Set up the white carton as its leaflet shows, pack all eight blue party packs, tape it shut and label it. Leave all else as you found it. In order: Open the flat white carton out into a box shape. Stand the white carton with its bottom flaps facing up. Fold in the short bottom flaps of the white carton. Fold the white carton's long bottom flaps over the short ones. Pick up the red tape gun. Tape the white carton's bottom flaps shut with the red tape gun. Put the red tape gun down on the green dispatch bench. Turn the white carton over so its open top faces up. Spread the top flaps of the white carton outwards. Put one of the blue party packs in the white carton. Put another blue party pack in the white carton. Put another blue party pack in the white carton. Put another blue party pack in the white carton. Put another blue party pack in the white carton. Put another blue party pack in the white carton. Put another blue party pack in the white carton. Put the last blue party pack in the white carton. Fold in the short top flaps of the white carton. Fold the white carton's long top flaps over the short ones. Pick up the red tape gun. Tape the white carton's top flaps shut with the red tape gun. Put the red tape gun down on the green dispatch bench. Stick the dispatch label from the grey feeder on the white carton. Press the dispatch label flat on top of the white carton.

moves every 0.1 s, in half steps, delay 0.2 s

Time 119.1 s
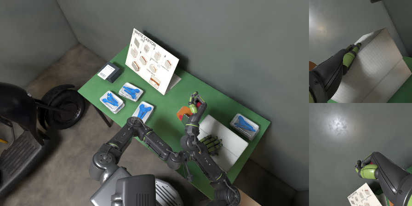C562 R529709371463487592593487535000t537565602i521542564m506541564r490536561l478535560e562757265 L549784321543588520421547461030t557397575i527357597m505347603r482356599l460377585e453766354

R508498493490500489500 Lt500501502r499500498
Lr499499497
Lr499498496
Ri501504493m500501496 Lt500502502r499498495
R506500497 Lr499497494
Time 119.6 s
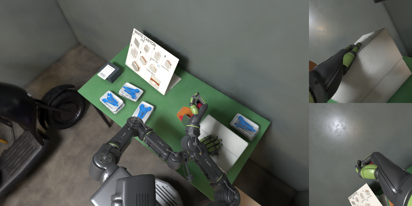C562 R530709370464486592593488535000t536566601i520542564m506541564r490536561l478535560e562758264 L549784321543588520421547461030t557397574i527356597m505347602r482355598l460377585e453766354

R504500498 Lt499502503m500504504r499496493
R500498500 Li499502502m499504504r501501501
R503494499m499501495 Lm498504504
R508484493492500493500t498505498 Lt497501503r501502504
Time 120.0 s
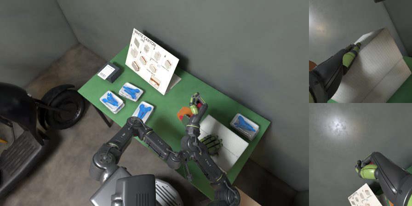C562 R529709370464486592593487535000t536566601i521542564m506540564r490536561l478535560e562757265 L549784321543588519421547461030t556397574i528356596m506346601r481351592l460377585e453766354

R514476487496500495500 Lt499501503i498502502r500502503
R517468482498500496500e526470492 Lm498504504r500501502
R528464477500500500500i500504493 Li498502503m498504505
R537460468502498504500m500502496 Li499503503
